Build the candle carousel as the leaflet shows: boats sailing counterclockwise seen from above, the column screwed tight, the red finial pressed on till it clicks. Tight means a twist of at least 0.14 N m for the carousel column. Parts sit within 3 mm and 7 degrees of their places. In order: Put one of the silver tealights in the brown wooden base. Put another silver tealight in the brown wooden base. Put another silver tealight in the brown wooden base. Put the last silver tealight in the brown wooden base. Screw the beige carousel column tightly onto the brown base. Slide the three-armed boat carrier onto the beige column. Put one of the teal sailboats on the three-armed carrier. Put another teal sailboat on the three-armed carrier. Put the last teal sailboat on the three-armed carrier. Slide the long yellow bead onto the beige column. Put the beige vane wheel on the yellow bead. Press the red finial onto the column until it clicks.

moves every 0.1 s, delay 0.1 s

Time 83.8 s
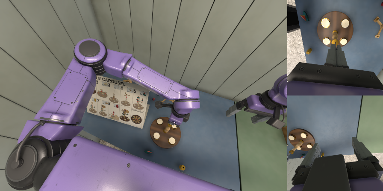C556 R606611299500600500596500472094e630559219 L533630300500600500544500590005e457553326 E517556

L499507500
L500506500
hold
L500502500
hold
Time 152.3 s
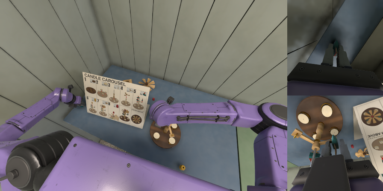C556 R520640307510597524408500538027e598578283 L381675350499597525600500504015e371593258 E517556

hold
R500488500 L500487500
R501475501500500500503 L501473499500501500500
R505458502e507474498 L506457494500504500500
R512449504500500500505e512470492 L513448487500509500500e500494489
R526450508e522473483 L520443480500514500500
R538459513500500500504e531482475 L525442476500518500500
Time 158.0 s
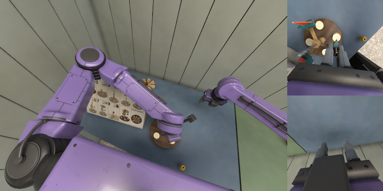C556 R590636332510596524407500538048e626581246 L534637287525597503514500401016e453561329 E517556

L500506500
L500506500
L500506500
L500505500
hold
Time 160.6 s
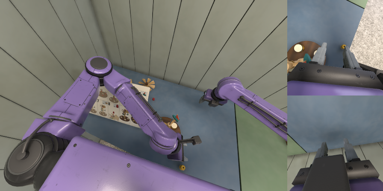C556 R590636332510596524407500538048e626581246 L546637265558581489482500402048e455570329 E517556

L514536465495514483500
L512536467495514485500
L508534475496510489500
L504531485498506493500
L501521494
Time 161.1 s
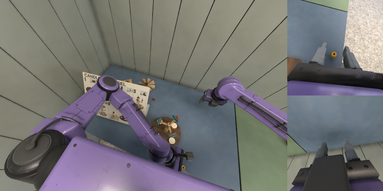C556 R590636332510596524407500538048e626581246 L551653252570566473464499407048e456592325 E517556

hold
hold
hold
hold
L500512500
L500523501
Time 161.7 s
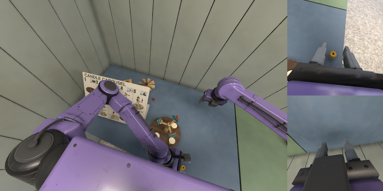C556 R590636332510596524407500538048e626581246 L551657251571564472463500407048e455597324 E517556

L500531500
L500529500
L499520500
hold
L499503500
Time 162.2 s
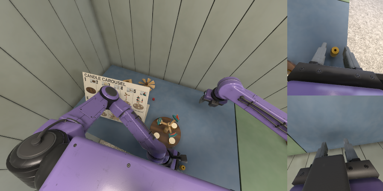C556 R590636332510596524407500538048e626581246 L551667251571564472463500407048e454604321 E517556

L500501500500500500468
hold
hold
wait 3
L500487500
L499473502
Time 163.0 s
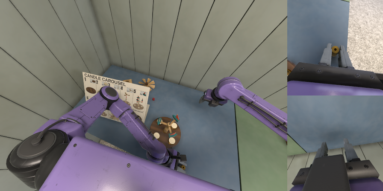C556 R590636332510596524407500538048e626581246 L551668251571564472463500407023e454605321 E517556

L497456506
L494446512
L490442520
L486442527
L484444532
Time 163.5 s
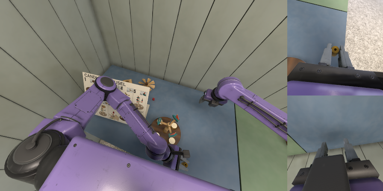C556 R590636332510596525407500538048e626581246 L549650255571564472463500407023e452591327 E517556

L482445535
L482447537
L481449538
L482456536e462430486
L483463533e468433479
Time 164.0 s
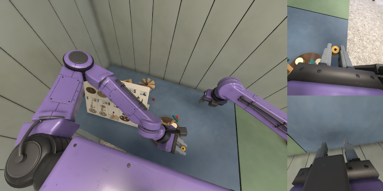C556 R590636332510596524407500538048e626581246 L541626270571564472463500407023e437561329 E517556

L484468533e469446477
L484470537e460474482
L483472540
L479475544
L475478549
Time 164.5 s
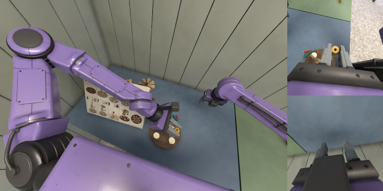C556 R590636332510596525407500538048e626581247 L534612286571564472464500407023e419544322 E517556

L475485547
L481495536
L489503522
L496504511
hold
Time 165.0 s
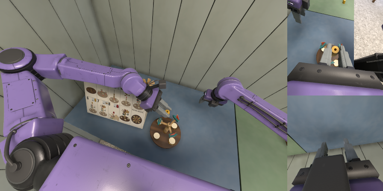C556 R590636332510596524407500538048e627581246 L525607303571564471463500407023e403556318 E517556

hold
hold
hold
L501500500
L503500499
L505501498
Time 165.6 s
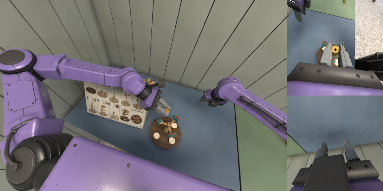C556 R590636332510596524407500538048e627581246 L525607304571564472463500407023e403556318 E517556

L506501498
L506501498
L506500498
L506500497
L506500497
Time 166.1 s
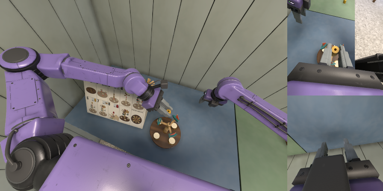C556 R590636332510596524407500538048e626581246 L527607303571564472463500407023e405555319 E517556

L506500498
L506500498
L506501498
L506501497
L506501498
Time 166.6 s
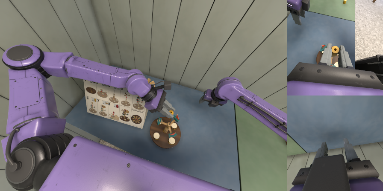C556 R590636332510596524407500538048e626581246 L530608302571564472463500407023e408554320 E517556

L506500497
L506500497
L506500498
L506501498
L506502498
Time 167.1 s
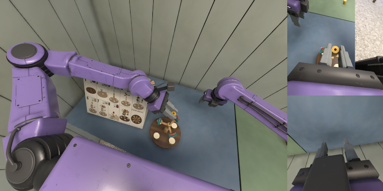C556 R590636332510596524407500538048e626581246 L532608301571564472463500407023e411553322 E517556

L504503498
L503505499
L501506499
L500506500
L500505500
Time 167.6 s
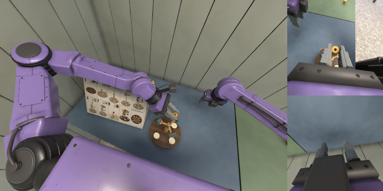C556 R590636332510596524407500538048e626581246 L534610300571564472463500407023e414553323 E517556

hold
hold
hold
L499509500
L499518500
L499527500
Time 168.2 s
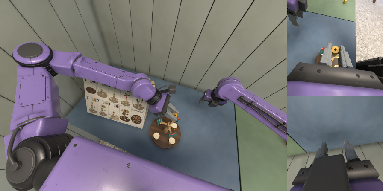C556 R590636332510596525407500538048e626581246 L534611300571564472463500407023e414554323 E517556

L500531501
L500533500e510507505
L500533500
L499528500
L499521500
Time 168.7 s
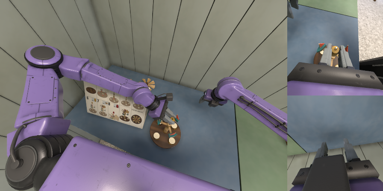C556 R590636332510596524407500538048e626581246 L534624300571564471463500407023e418558325 E517556

L499512500
hold
hold
hold
L500500500500499500515
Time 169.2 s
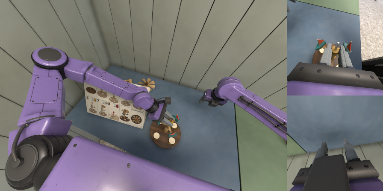C556 R590636332510596525407500538048e626581246 L534630300572564472463500407023e419560326 E517556

hold
L500500500500500500500
L500500500
hold
hold
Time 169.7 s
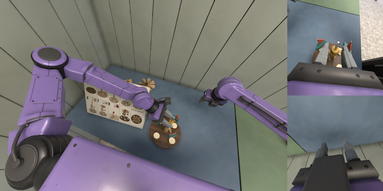C556 R590636332510596524407500538048e626581246 L534630300572564472464500407038e419559326 E517556

L500487501
L498474502500499501503
L491462506502494507500
L483459511504488514503
L475463520506482520500
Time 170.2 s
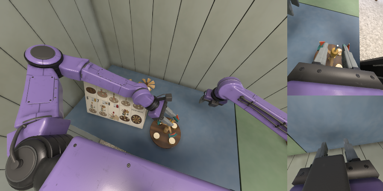C556 R590636332510596524407500538048e626581246 L533623301571566473465499406041e417555324 E517556

L471471528505478523500
L470476541503475519500
L472479553501473514500
L476482561500473507500e486484483
L481485561500475503503
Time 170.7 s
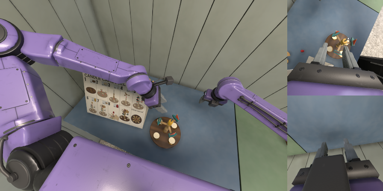C556 R590636332510596525407500538048e626581247 L521609315554584498497499400044e412535314 E517556

L486488555501478500500
L489492550501481498500
L489498554501479498500
L488505561501476499500
L487515566500472501500
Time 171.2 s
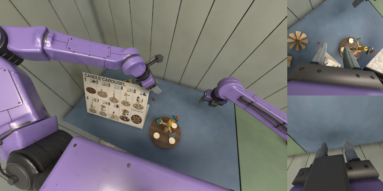C556 R590636332510596525407500538048e626581246 L515605339552584516531499405047e408533311 E517556

L487524566499471503500
L488532563498470504500
L489538559497470505500
L490544555496471506500
L490548551495472506500
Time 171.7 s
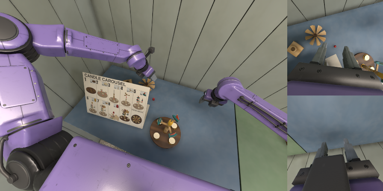C556 R590636332510596525407500538048e626581246 L509615366538587533568499426047e419533316 E517556

L491551548494472506500
L491553545493472505500
L492554544492473505500
L493554543492474504500
L494554538493476503500
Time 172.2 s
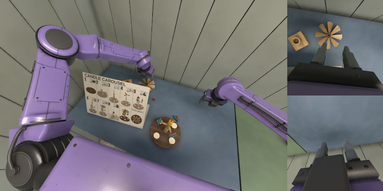C556 R590636332510596525407500538048e626581246 L505637388515593534592499461047e437545325 E517556

L495554531494480502500
L497548519496487501500
L499540510498493500500
L500525503
hold
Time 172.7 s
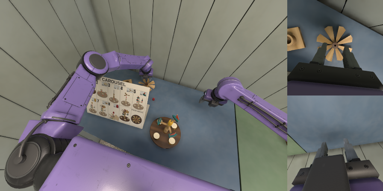C556 R590636332510596524407500538048e626581246 L503659400504596528599500487047e451567329 E517556

L500503500501500500500
hold
hold
L502510502
L503520503
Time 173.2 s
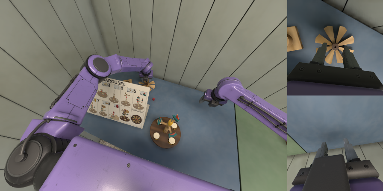C556 R590636332510596525407500538048e626581246 L503662400504596529599500487047e452569329 E517556

L502527502
L501526502
L500518501
hold
hold
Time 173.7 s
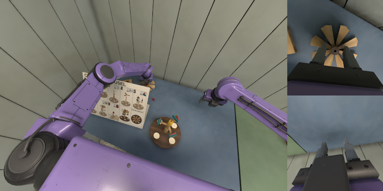C556 R590636332510596524407500538048e626581246 L504671401504596528599500487047e455578328 E517556

L500500499500500500469
hold
hold
hold
hold
